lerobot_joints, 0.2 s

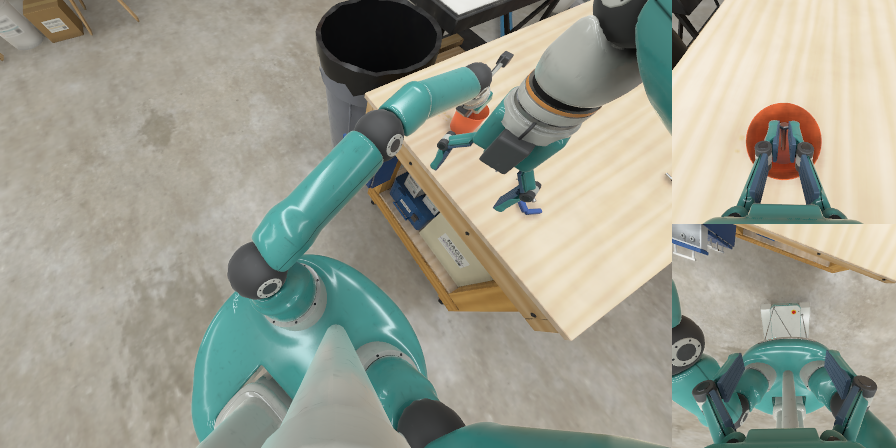R joints -46 22 80 -14 93 47, 372 7 1180, 0 0 -100, 0 -100 0, 96. L joints -9 69 36 -29 34 10, 829 104 965, 71 -9 -69, -14 -99 -2, 11. Torso joints 528. Camera 103 37 1479, 27 24 -93, 66 -75 0
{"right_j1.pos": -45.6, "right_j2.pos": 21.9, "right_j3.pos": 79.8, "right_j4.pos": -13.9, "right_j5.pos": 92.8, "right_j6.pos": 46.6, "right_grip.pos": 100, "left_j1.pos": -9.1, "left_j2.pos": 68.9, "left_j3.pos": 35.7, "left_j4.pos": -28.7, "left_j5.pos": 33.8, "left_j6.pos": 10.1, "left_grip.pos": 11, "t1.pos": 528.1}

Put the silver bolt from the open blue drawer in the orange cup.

{"right_j1.pos": -45.6, "right_j2.pos": 21.9, "right_j3.pos": 79.8, "right_j4.pos": -13.9, "right_j5.pos": 92.8, "right_j6.pos": 46.7, "right_grip.pos": 100, "left_j1.pos": -8.5, "left_j2.pos": 72.1, "left_j3.pos": 32.5, "left_j4.pos": -28.1, "left_j5.pos": 33.4, "left_j6.pos": 9.3, "left_grip.pos": 0, "t1.pos": 528.1}
